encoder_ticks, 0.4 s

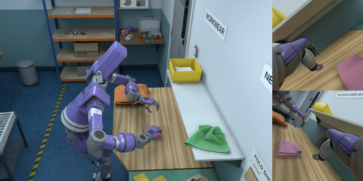R joints 71 89 -68 112 -6 24 77, 466 -259 953, 37 44 -82, 52 63 57, 33, tips 15 23 124, 21 71 125, 4 71 125, -13 72 122. L joints 81 33 -77 132 0 -92 75, 487 16 945, 43 -6 -90, -89 12 -43, 39, tips 15 -20 124, 21 -74 125, 4 -74 125, -13 -75 122. Torso joints 416. Base. Camera 265 -1465 2141, 4 83 -56, 100 -5 1
2859,3064,1278,3321,1980,2327,2926,33,15,23,124,21,71,125,4,71,125,-13,72,122,2973,2421,1176,3549,2051,1006,2905,39,15,-20,124,21,-74,125,4,-74,125,-13,-75,122,416,0,0,2048

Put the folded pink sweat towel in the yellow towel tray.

2859,3064,1278,3321,1980,2327,2926,34,15,22,124,21,71,125,5,72,125,-12,72,122,2930,2332,1140,3508,2004,943,2925,43,15,-18,124,21,-76,125,4,-76,125,-13,-77,122,416,0,0,2048
